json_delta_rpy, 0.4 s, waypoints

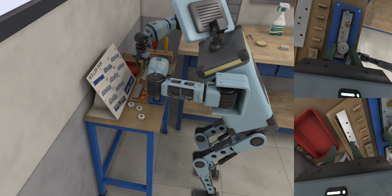R 587 -236 72, 1 1 -100, -97 26 -1, 44. L 421 -189 33, 0 -44 -90, -100 0 0, 43. Base. Camera 243 1217 951, 16 -78 -61, -98 -21 1

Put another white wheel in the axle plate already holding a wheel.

{"right": {"position": {"x": -6.3, "y": 132.1, "z": -6.0}, "rotation": {"roll": 6.2, "pitch": -1.5, "yaw": -0.1}}, "left": {"position": {"x": -24.2, "y": 80.5, "z": 31.6}, "rotation": {"roll": 6.2, "pitch": 2.5, "yaw": 7.5}}, "base": {"forward": 0.1, "left": -0.2, "turn_left": 0.0}}
